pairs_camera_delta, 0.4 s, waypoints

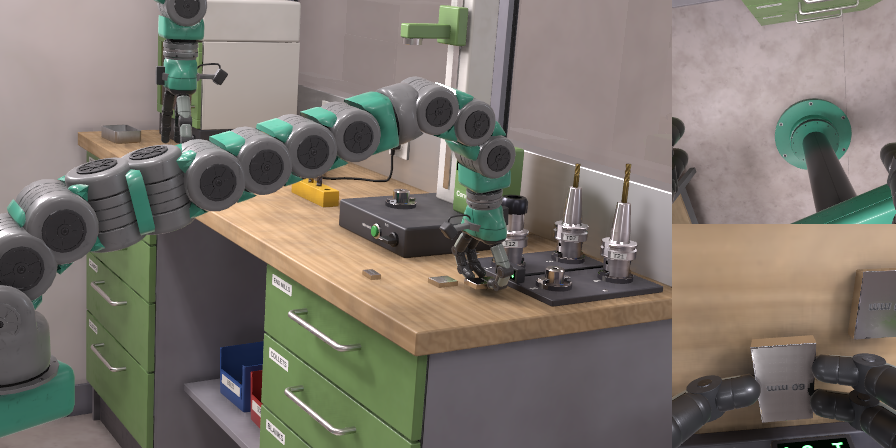R 255 103 1923, 5 93 37, -49 -30 82, 29, tips 0 -23 129, 12 24 130, -12 23 130. L -275 -143 1964, -5 97 24, 30 24 -92, 126, tips 0 75 145, 12 -74 147, -12 -74 147. Camera 1460, 5 -97 -24

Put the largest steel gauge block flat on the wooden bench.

R: position x=-24 y=-4 z=-41 rotation rx=+0.0 ry=+0.6 rz=+0.0 grip=-15 thumb thumb_x=+0 thumb_y=+10 thumb_z=-5 index index_x=+0 index_y=-9 index_z=-3 middle middle_x=+0 middle_y=-6 middle_z=-2 | L: position x=+0 y=+0 z=+0
